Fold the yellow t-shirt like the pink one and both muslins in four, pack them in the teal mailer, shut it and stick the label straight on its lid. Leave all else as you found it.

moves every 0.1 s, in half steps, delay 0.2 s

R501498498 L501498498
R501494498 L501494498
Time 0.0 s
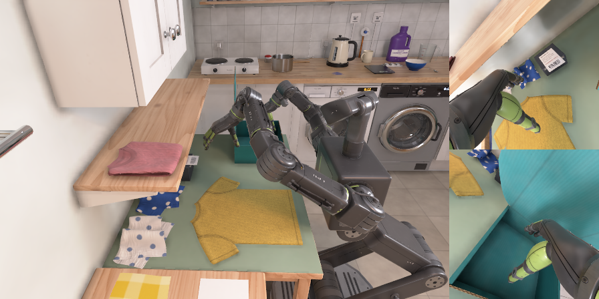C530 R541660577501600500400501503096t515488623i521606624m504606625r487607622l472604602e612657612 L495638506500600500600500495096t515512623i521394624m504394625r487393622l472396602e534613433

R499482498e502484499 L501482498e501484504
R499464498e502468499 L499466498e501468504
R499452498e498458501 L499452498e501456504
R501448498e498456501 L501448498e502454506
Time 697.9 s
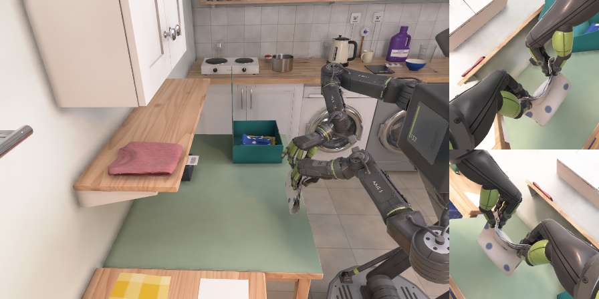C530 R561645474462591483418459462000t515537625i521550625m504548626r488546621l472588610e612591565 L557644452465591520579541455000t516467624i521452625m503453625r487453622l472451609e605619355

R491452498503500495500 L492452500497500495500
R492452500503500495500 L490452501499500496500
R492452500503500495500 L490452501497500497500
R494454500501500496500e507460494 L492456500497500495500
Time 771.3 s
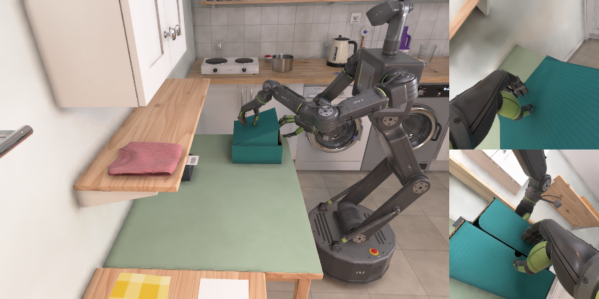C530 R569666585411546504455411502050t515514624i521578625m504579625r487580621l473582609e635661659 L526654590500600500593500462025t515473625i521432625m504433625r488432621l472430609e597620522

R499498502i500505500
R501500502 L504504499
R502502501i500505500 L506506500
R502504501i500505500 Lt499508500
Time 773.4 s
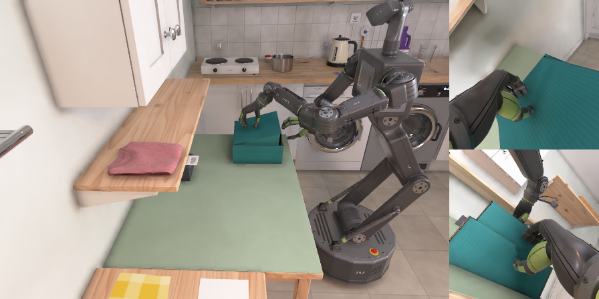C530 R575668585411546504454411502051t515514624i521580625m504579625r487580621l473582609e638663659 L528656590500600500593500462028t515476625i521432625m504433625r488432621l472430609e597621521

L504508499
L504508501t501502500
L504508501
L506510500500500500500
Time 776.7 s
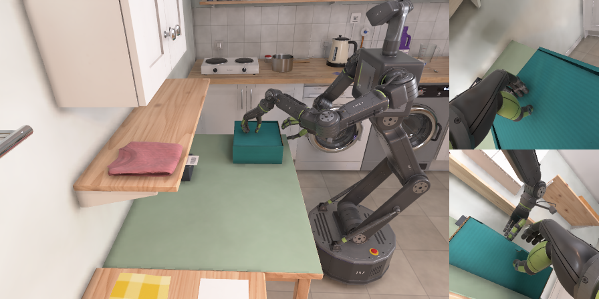C530 R574668585411546504454411502051t515514624i521579625m504579625r487580621l473582609e637663659 L530664590500600500593500462026t515474625i522432626m504433625r488432621l472430609e599625520

L500480500
L502488501
hold
hold
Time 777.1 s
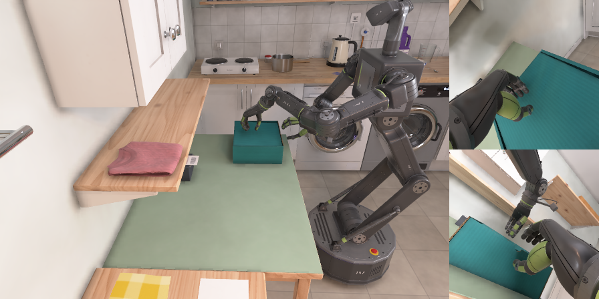C530 R575668585411546504454411502051t515514624i521579625m504579625r487580621l473582609e637663659 L529660590500600500593500462026t515474625i522432626m504433625r488432621l472430609e598623520

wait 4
L502496501
hold
hold
hold
R502488522502494493500t500512500i500488500m500488500r500488500l500488500 L502492501503498503500t500502500i499498500m500498500r500497500l500497500
R499476544507488486500 L504486501506498507500
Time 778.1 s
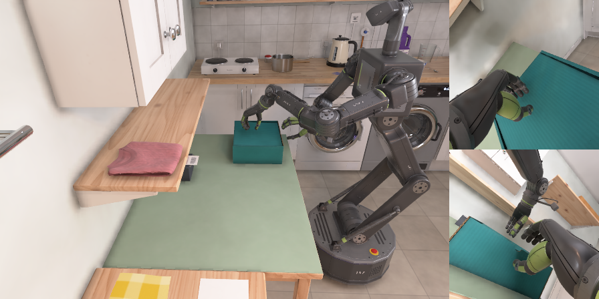C530 R574668585411546504454411502051t515514624i521579625m504579625r487580621l473582609e637663659 L530660590500600500593500462026t515474625i522432626m504433625r488432621l472430609e598623520

R498470554507486481500t500511500i500488500m500488500r500488500l500489500e491464581 L505484503506500507500t500502500i500498500m500498500
R500470554507486481500t500503500r500495500 L505486503506500507500
R498470554506484484500t500503500 L504486501508498508500
R498472552506484484500t500501499i500498499l500499500 L506486500508498508500
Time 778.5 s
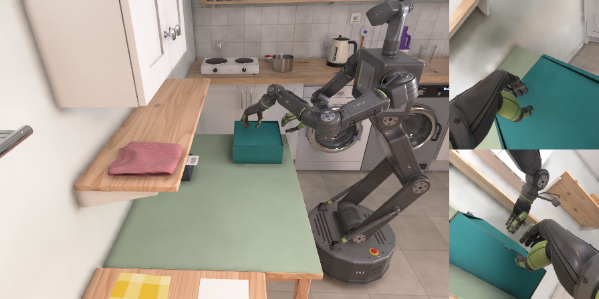C530 R574664594416555499445417494025t516526624i521566626m504566626r487567622l473569609e637658671 L530658591496600504593505463030t515476625i521430626m504430625r488429621l472428609e599624518

R499472550507486481500t500506499i500497499m500498499 L504484501506498509500
R499470550507486481500t499501500i500501500m500500499e500440570 L504484499506500507500
R500470552508486483500m500501500e503432572 L504484499506500507500
R498472552508486483500e509428570 L506486500508498508500
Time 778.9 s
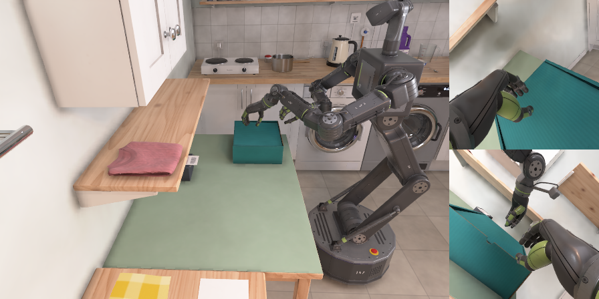C530 R574659605425566493436425483019t516530624i521563625m504564625r487566622l472567609e637648687 L530655591490599509593513465031t515476625i521430626m504430625r488429621l472428609e600625515

R496478555507484481500 L513490503511498511500
R494484562505484482500 L517494502514498515500
R493486564505486482500 L519496503515498517500
R494488564507486481500 L519496503515498517500
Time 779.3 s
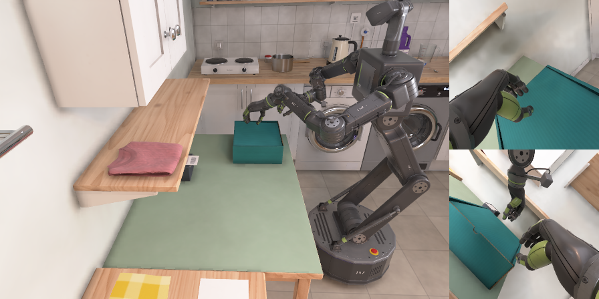C530 R573655617436576489429436471021t515529624i521565625m504565625r487566622l472567609e639633703 L531652592482597516592522467031t515476625i521430626m504430625r488429621l472428609e602627512

R494488562507484481500 L519496503517498516500
R493488564507484481500 L519498501517498516500
R493488564507486481500 L519498501515498517500
R494488562507486481500 L519498503515498517500
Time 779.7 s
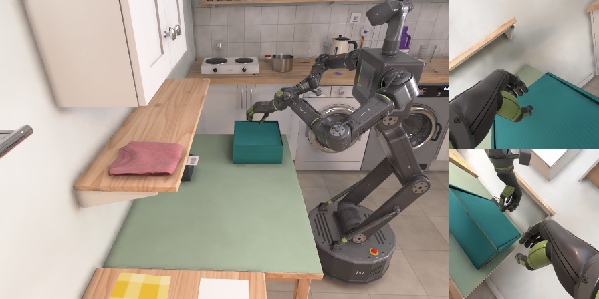C530 R572653631448584487425448459021t515529624i521565625m504565625r487566622l472567609e649617715 L535652593470592527589537472031t515476625i521430626m504430625r488429621l472428609e607634508

R494488562507484481500 L519498503515498517500e526528489
R494488562507484481500e522448511 L519498501514498515500
R493488558505486482500e515454508 L517498502514498515500
R494488553505488482500 L518498504514498515500
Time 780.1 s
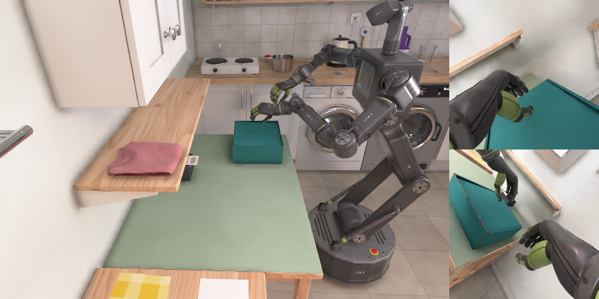C530 R570652645461591487424461448021t515529624i521565625m504565625r487566622l472567609e657604720 L538651594459584536584550478031t515476625i521430626m504430625r488429621l472428609e613640505

R494490553508486483500 L518498504514498515500
R495490557507484481500 L518498504517498516500
R495488559507484481500 L519498503517498516500
R495488559507484481500 L519498503515498517500
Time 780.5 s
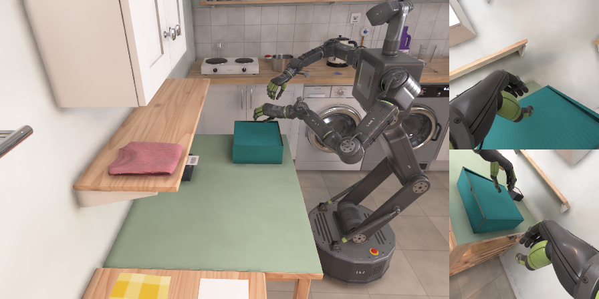C530 R569650658475596489426473439021t515529624i521565625m504565625r487566622l472567609e660597721 L541651595449574543578561485031t515476625i521430626m504430625r488429621l472428609e619648504

R495490557507482481500 L517498502515498517500
R494488555507484481500 L518500504517498516500
R496490540505488486500 L513500503511498511500
R500494515
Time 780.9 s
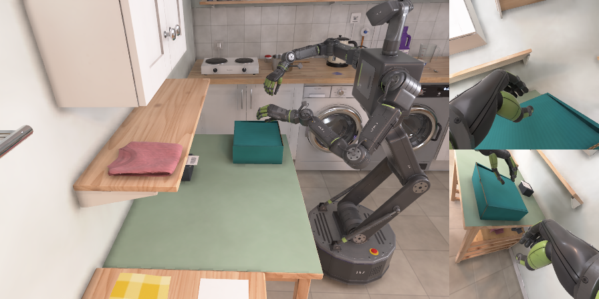C530 R567649672490599492431487429021t515529624i521565625m504565625r487566622l472567609e658596721 L544650597440562551570572494031t515476625i521430626m504430625r487429621l472428609e628656506

hold
hold
hold
hold
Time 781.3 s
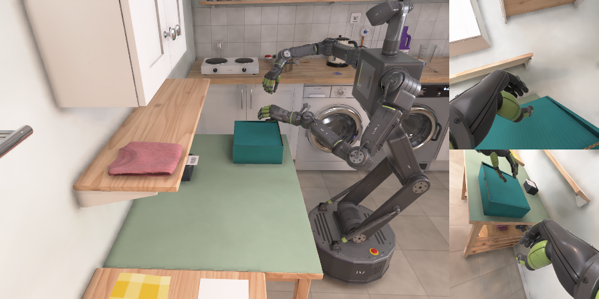C530 R567648676494600493433491426021t515529624i521565625m504565625r487566622l472567609e656595720 L545651597438558552567574497031t515476625i521430626m504430625r488429621l472428609e633660509

L501498496
R501498496
hold
hold
hold
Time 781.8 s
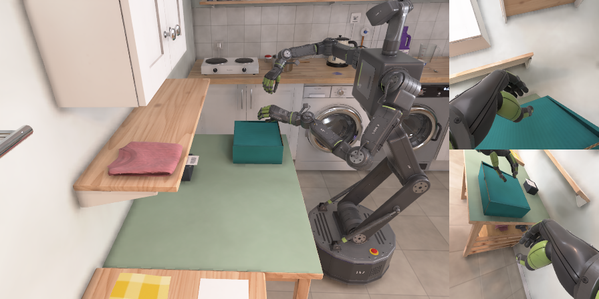C530 R567648676494600493433491426021t515529624i521565625m504565625r487566622l472567609e656595720 L545651597438558552567574497031t515476625i521430626m504430625r488429621l472428609e633660508

B501501500
B505507500
B511516500
B518525500
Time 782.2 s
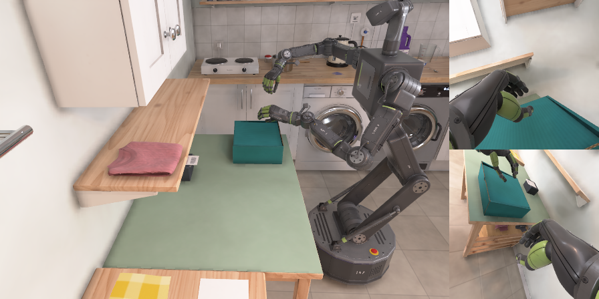C530 R567648675494600493433491426021t515529624i521565625m504565625r487566622l472567609e656595720 L545651597438558552567574497031t515476625i521430626m504430625r488429621l472428609e633660508

L496500486502500499500 B525534500
B531542501
L497500497 B535547501
B537551500
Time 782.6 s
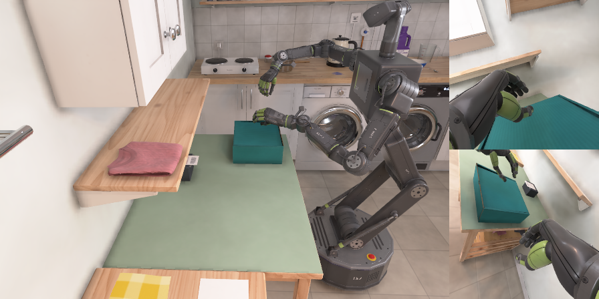C530 R558648664494600493433491426021t515529624i521565625m504565625r487566622l472567609e648595710 L536650585438558552567574497031t515476625i521430626m504430625r488429621l472428609e625660498

B538552500
B538552500
B537550501
B534546500
